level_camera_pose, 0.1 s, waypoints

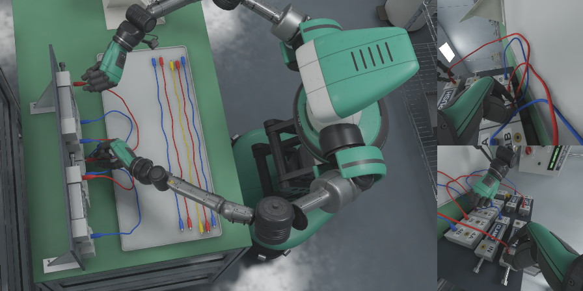R -172 1334 678, -83 53 -16, 19 0 -98, 5, tips 15 32 124, 15 61 126, 6 44 74, -10 40 65, -21 38 59. L -146 1538 537, -85 52 -10, 20 12 -97, 4, tips 15 -33 125, 16 -61 126, 7 -43 74, -10 -40 66, -22 -39 60. Base. Camera 1592, 12 93 36, 99 -13 0
R457834419417553484519500402005t500500500i500500500m500500500r500500500l500500500 L464884384415552490520512403004t500500500i500500500m500500500r500500500l500500500 B500500500

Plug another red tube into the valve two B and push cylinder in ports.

R457833419417553484519500402000t500506500i501491500m500499500r500500501 L464884384415552491518512402000t500493500i501508499
